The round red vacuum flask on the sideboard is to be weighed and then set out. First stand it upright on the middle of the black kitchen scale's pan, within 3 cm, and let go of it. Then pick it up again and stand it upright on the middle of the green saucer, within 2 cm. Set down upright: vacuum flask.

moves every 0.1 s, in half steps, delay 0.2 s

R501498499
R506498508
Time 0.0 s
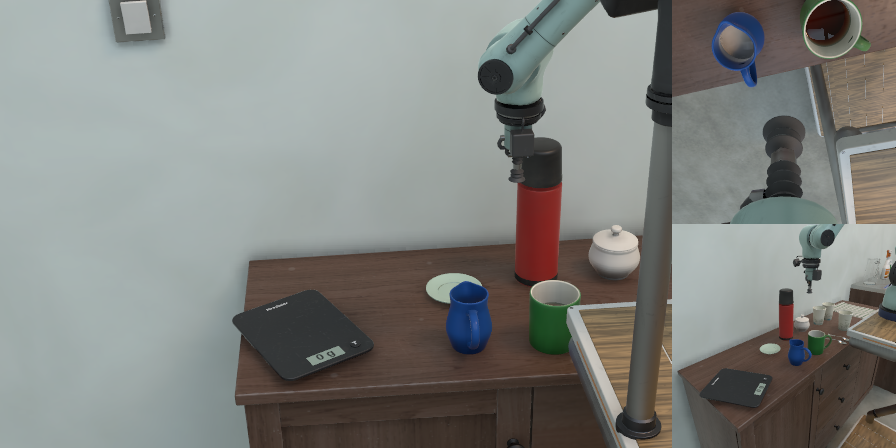C528 R560663584500600500600500502040e612551537

R512498525
R521498548
R528498569
R533498584
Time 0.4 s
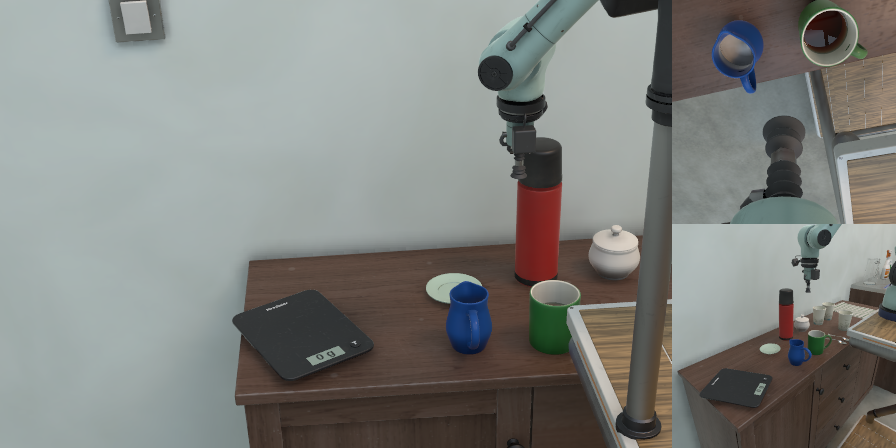C528 R563663592500600500600500502040e612552540

R536500593
R539498595
R539498595
R537498594
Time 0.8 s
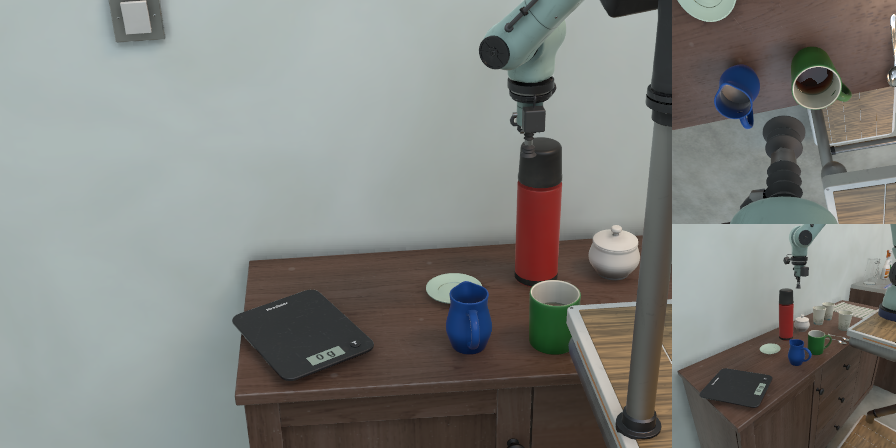C528 R570663610500600500600500502040e611555550

R536500587
R530500570
R521500551
R512500528
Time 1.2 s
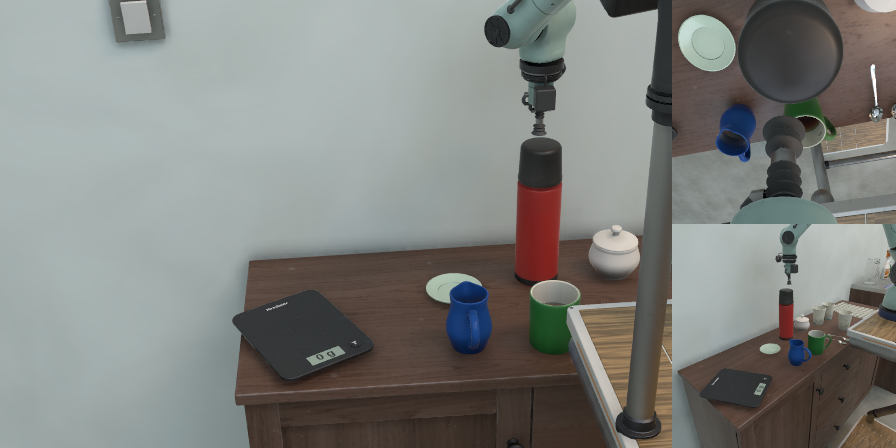C528 R577664630500600499600500502040e610559561

hold
R501498499
hold
hold
hold
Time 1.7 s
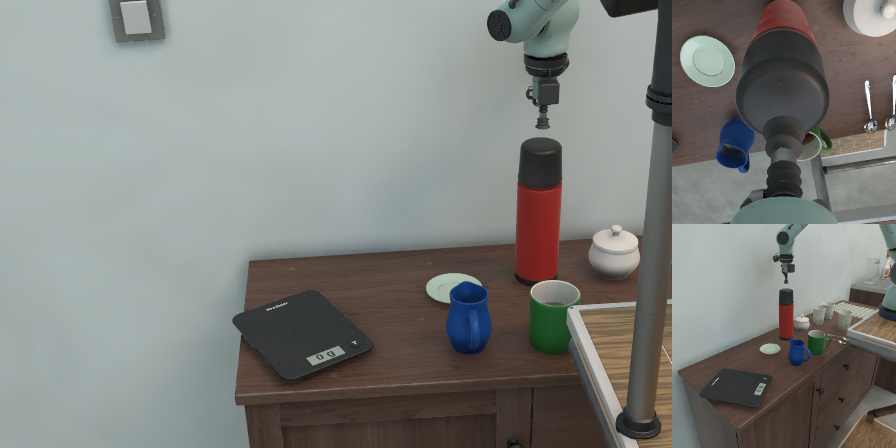C528 R579664634500600500600500502040e610560563

R500496497
R500494494
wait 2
R500500497500500500460
R500512497
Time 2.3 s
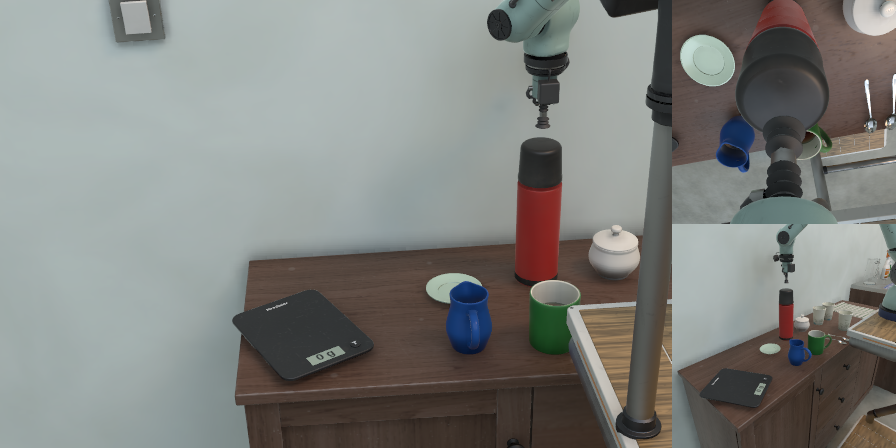C528 R579664633500600500600500502040e610560563

R500526497
R499530499
R499528499
R500520497
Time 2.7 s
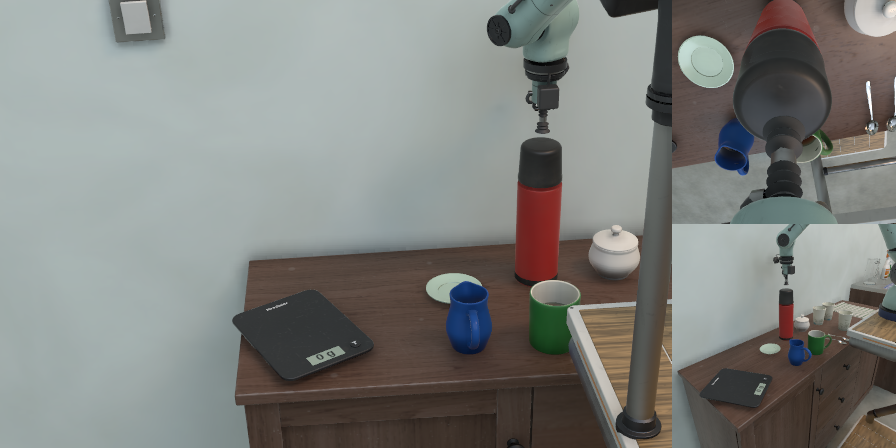C528 R578669633500600500600500502000e609562565

R501514499
R501506499
hold
R501502499
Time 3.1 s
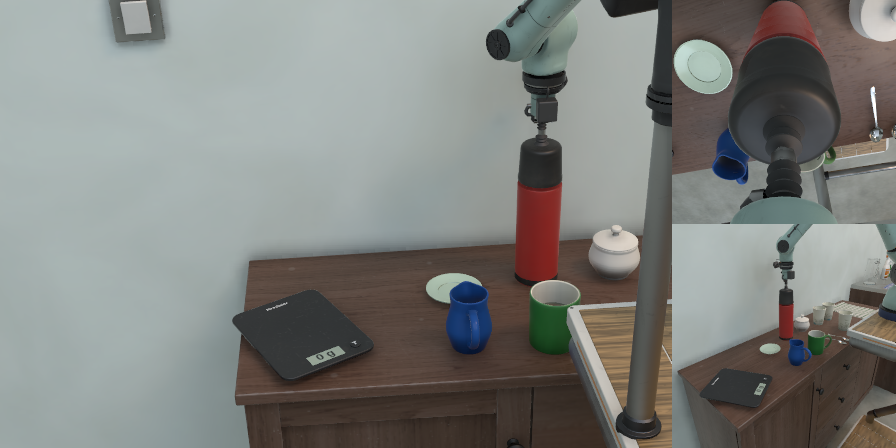C528 R578672633500600500600500502000e608563566

R501496499
R501480499
R500460497
R500450497
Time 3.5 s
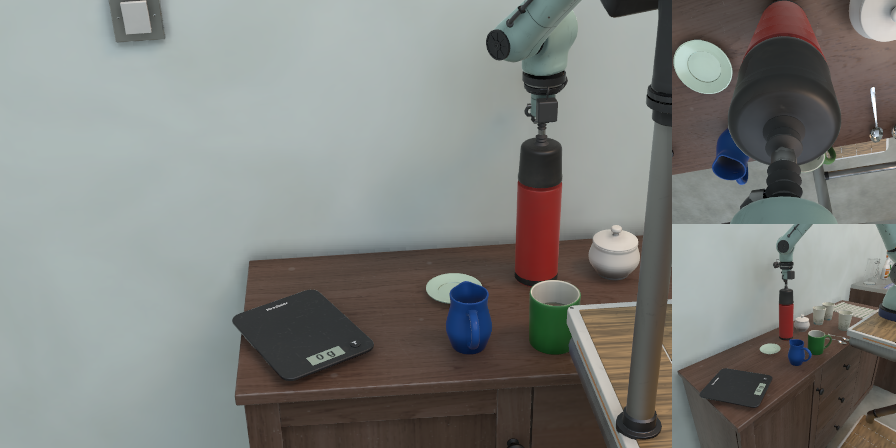C528 R578671633500600500600500502000e608563566

R501450499
R501466499
hold
hold
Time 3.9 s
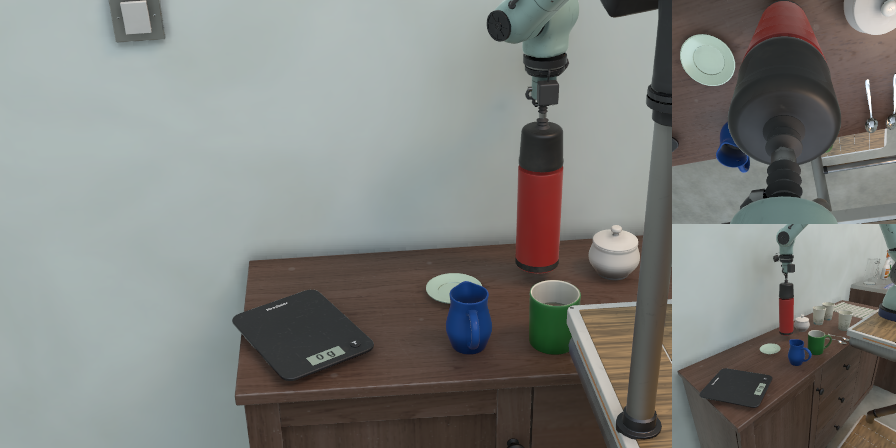C528 R579661633500600500600500502000e611560562

hold
hold
hold
R500498500
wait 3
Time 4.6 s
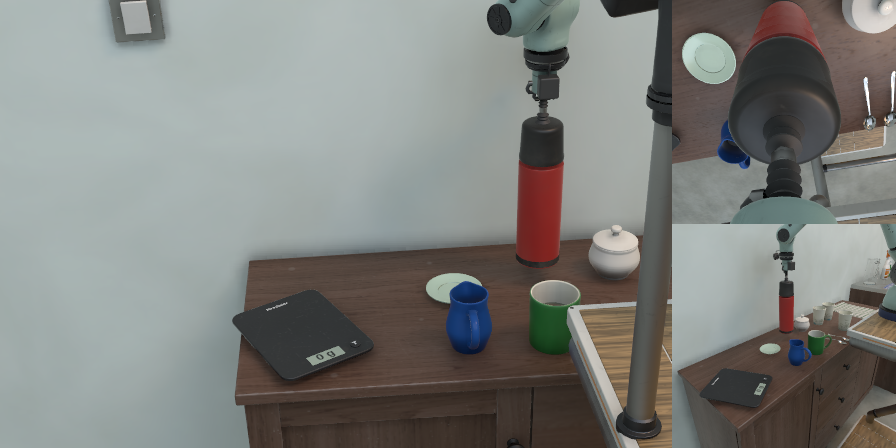C528 R579662633500600500600500502000e611560562

R490482496
R477472492
R453470482
R432474476
R415480470
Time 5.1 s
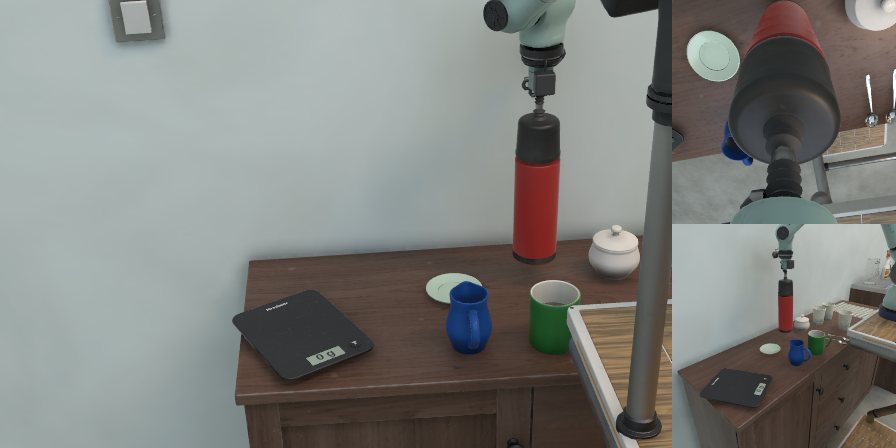C528 R575658632500600500600500502000e610559560

R405486466
R399490464
R398492465
R398496465
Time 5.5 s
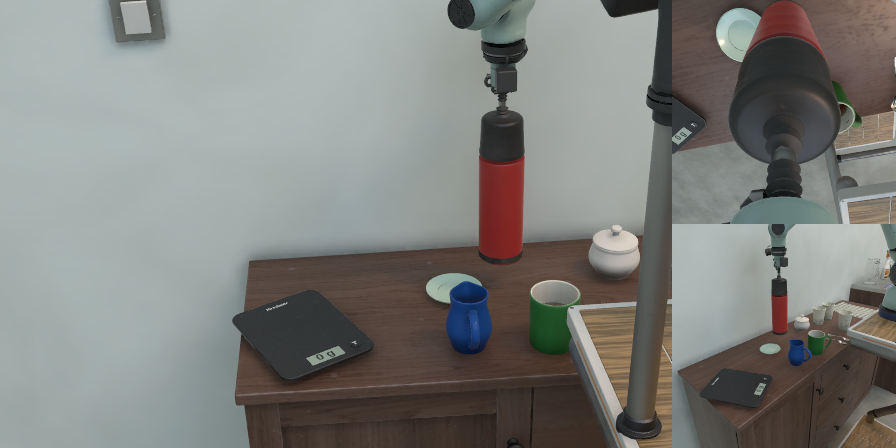C528 R555655626500600500600500502000e602562558

R398496465
R399496464
R399496464
R399496467
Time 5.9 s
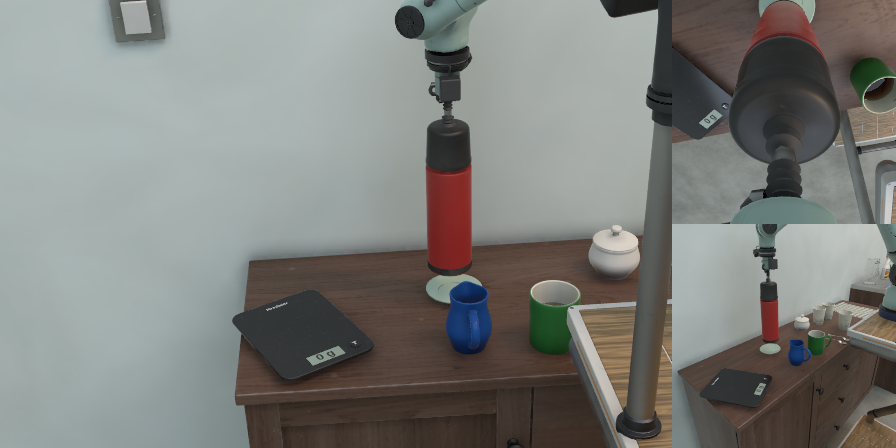C528 R529655617500600500600500502000e591568557

R399498467
R400498465
R399496464
R398498465
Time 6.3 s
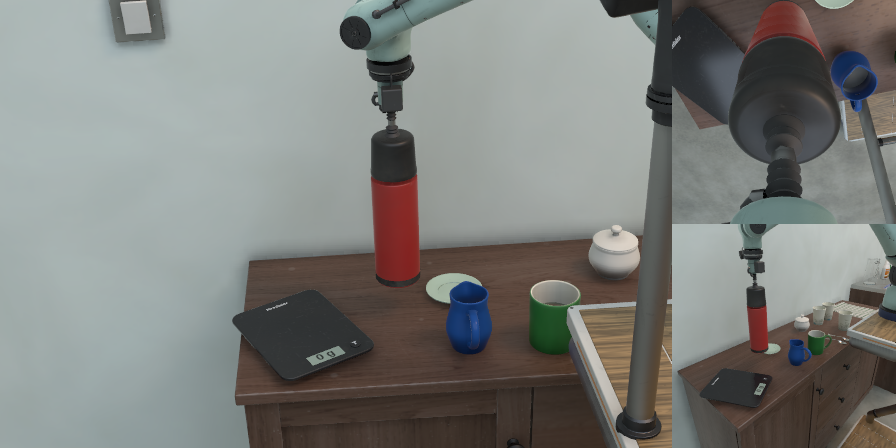C528 R509655610500600500600500502000e579578557

R399504467
R402510466
R405514466
R420524473
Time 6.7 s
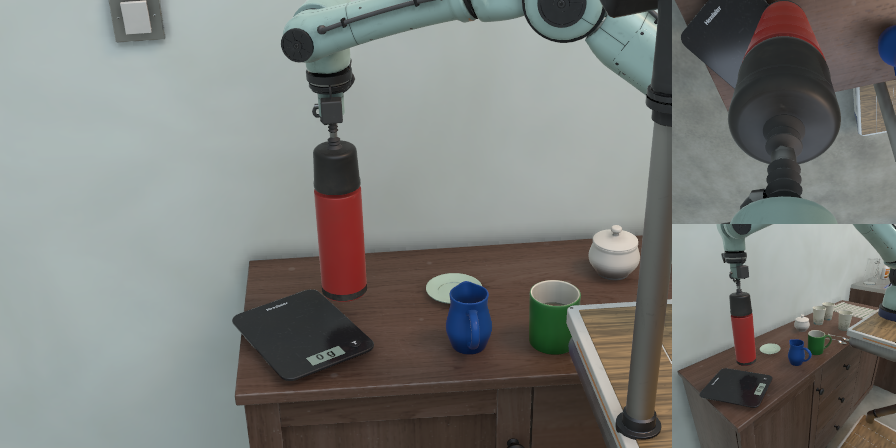C528 R486656603501600500600499502000e564595555

R440532481
R467530488
R489526495
R499516499
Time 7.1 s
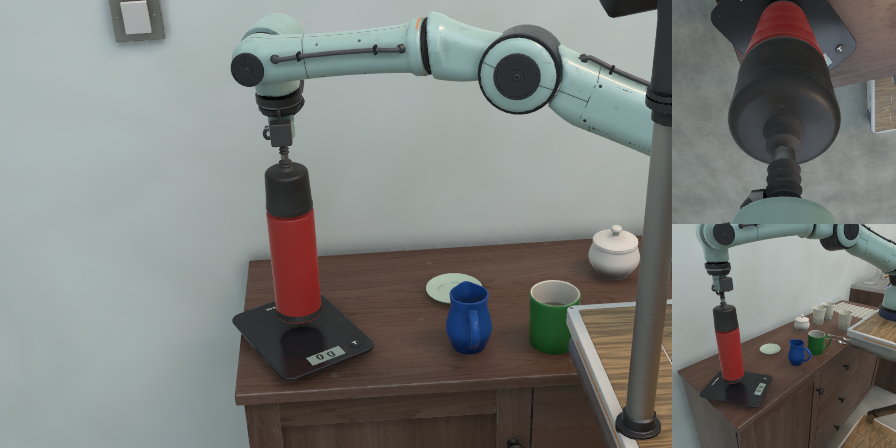C528 R470663598501600500600499502000e553615554

R501512499
hold
R501500499
hold
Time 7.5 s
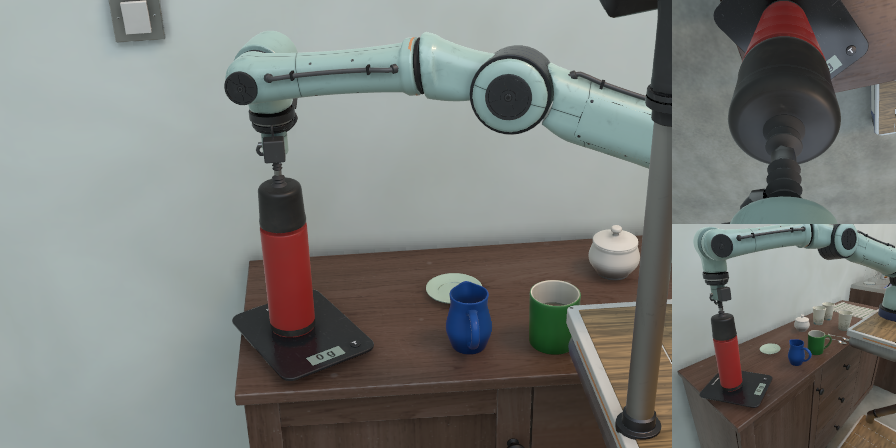C528 R470667597500600500600500502000e553616554

hold
R501502499500500500530
hold
hold
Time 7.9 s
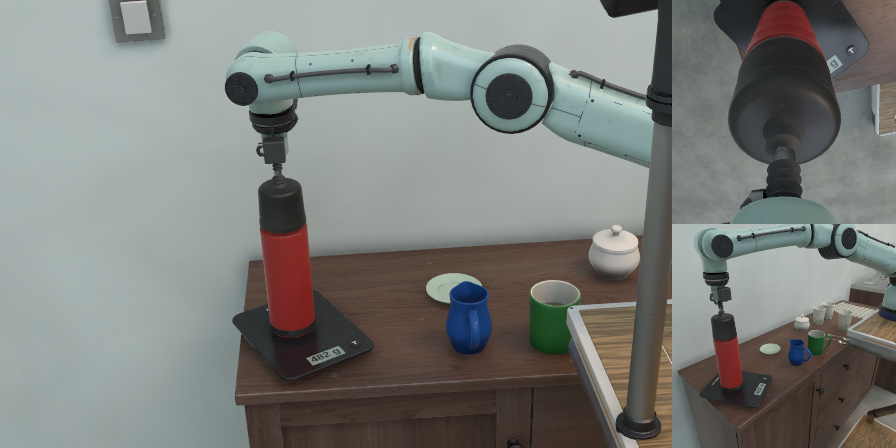C528 R469667597500600500600500502000e553616554

hold
hold
hold
R503496497
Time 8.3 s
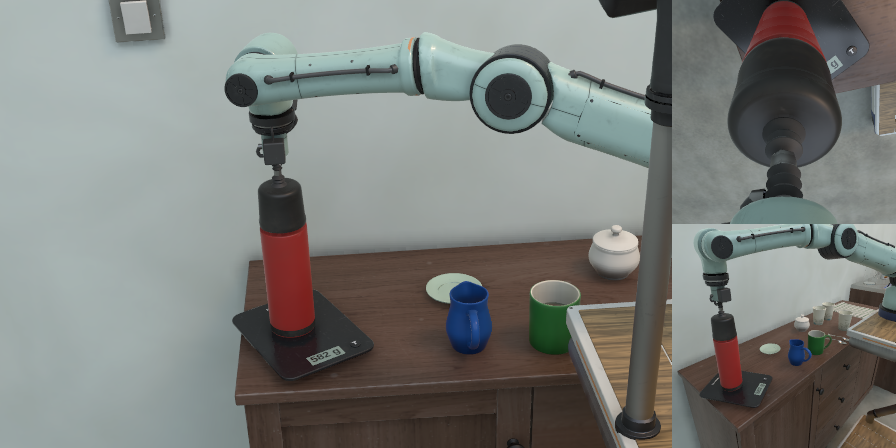C528 R469668598500600500600500502040e553616554

R503494497
R501484499
R501470499
R503458497
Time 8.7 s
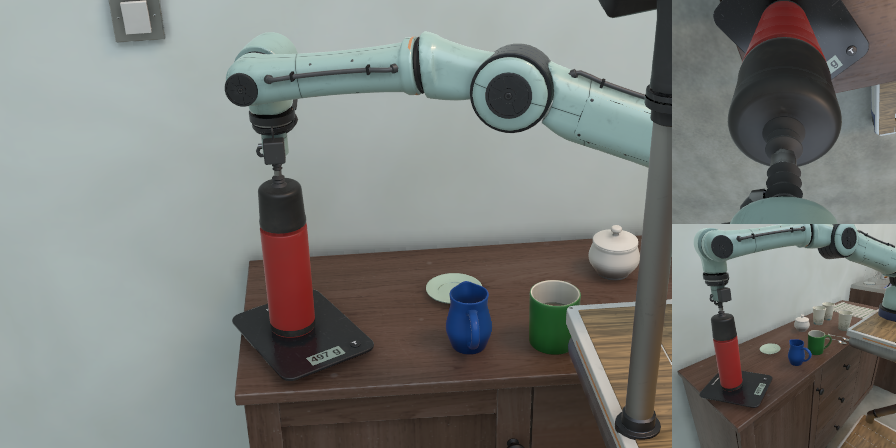C528 R469667597500600500600500502040e553616554

R503454497
R504464499
R504482499
hold
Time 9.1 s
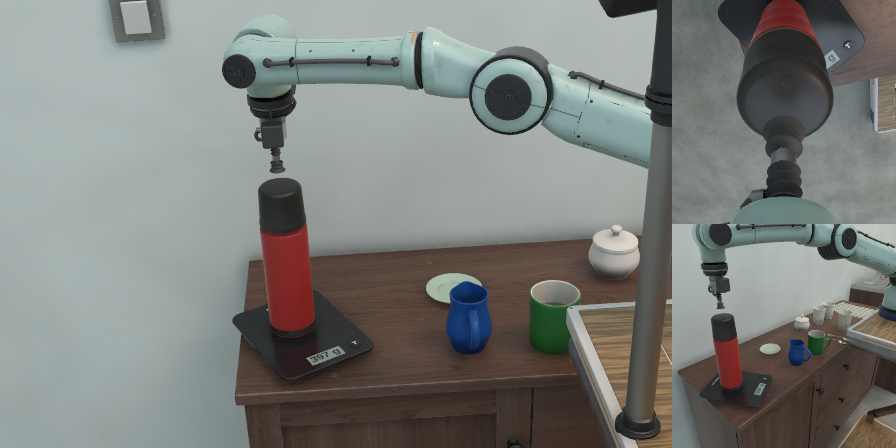C528 R469659598500600500600500502040e553617554

hold
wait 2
R503496497
hold
hold
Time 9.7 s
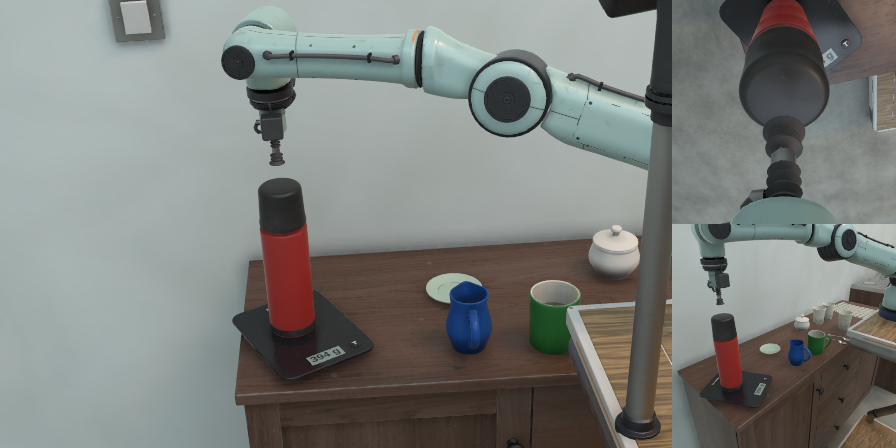C528 R470657598500600500600500502040e553617554

hold
R503512497500500500460
R501528496
R501536496
R504534496
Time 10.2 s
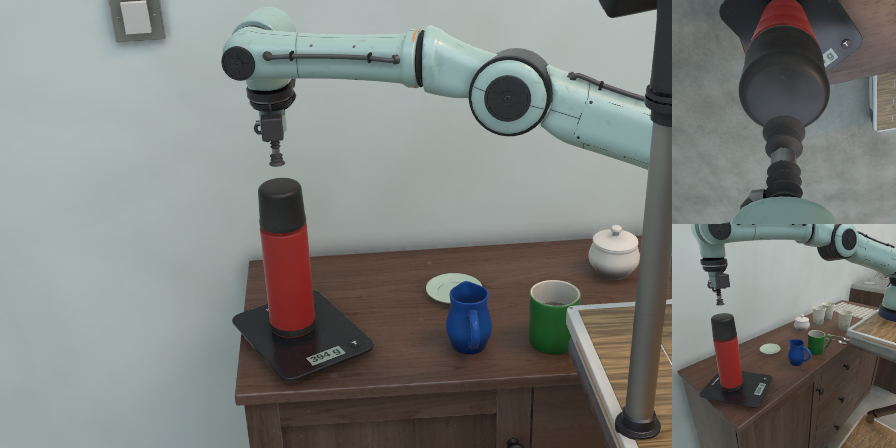C528 R469661597500600500600500502000e553616554

R503524497
R503514497
R503508497
hold
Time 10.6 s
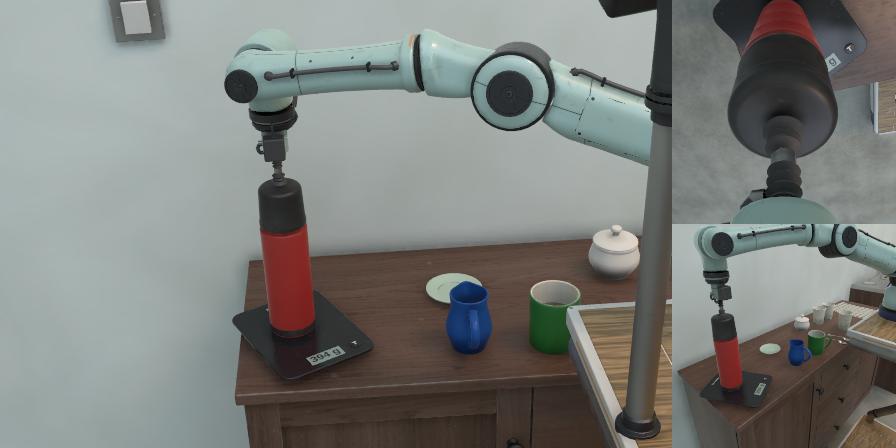C528 R469667597500600500600500502000e553615554

R501498499
R501492499
R501476499
R501458499
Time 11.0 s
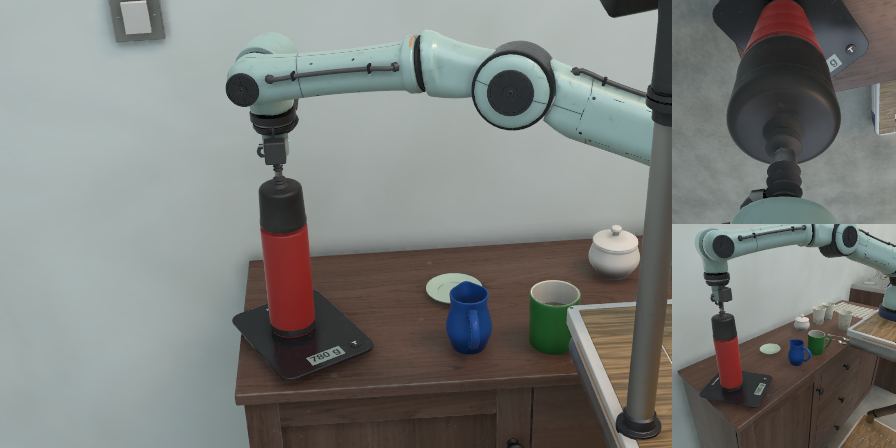C528 R470667597500600500600500502000e553615554

R501450499
R501450499
R501466499
hold
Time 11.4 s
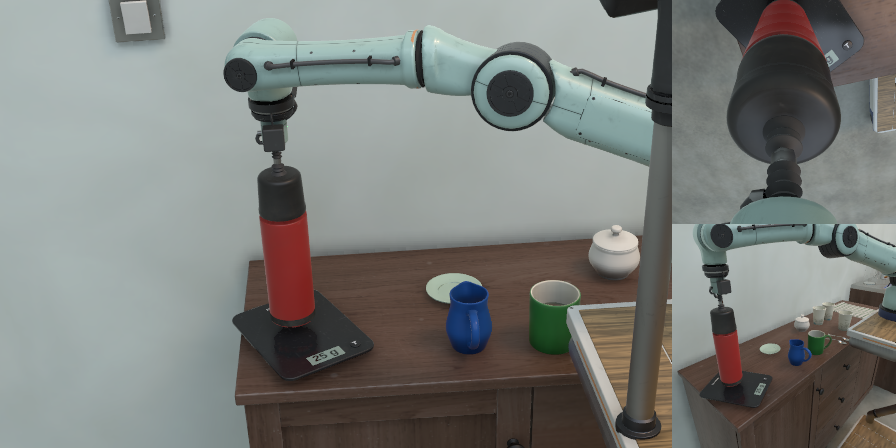C528 R470658597500600500600500502000e553616553

hold
hold
hold
hold
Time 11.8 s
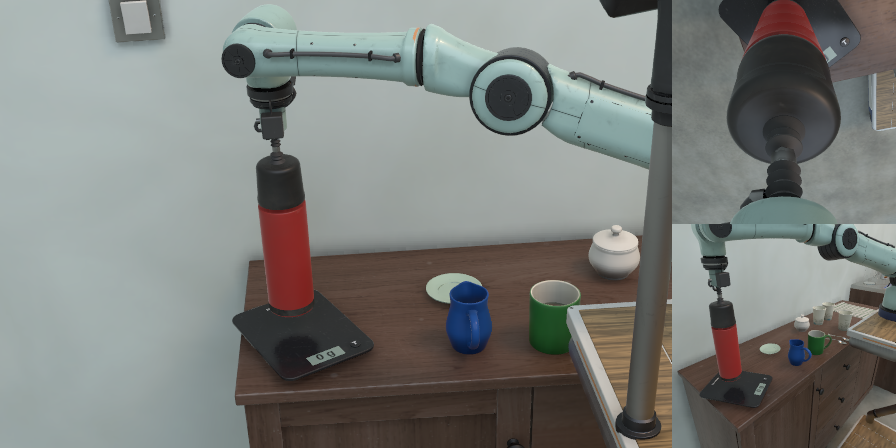C528 R470657597500600500600500502000e553617553

R514488503
R530482509
R554480519
R573486526
R587488531
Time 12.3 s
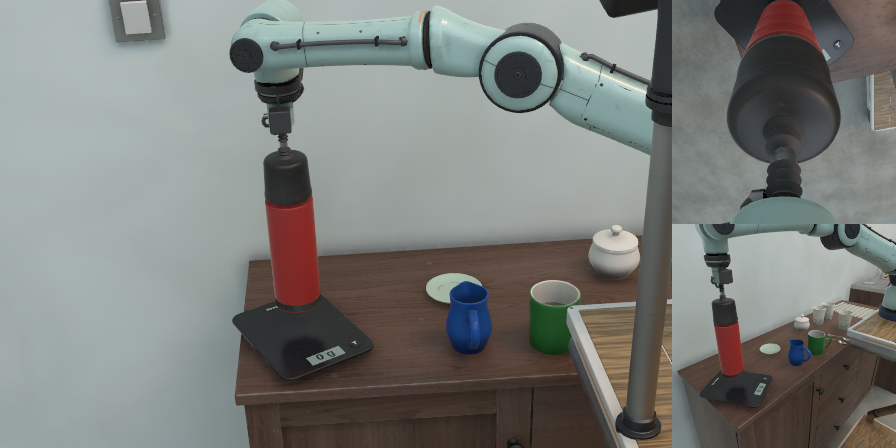C528 R476655599500600500600500503000e559603555

R595492534
R601492536
R601492536
R600496535
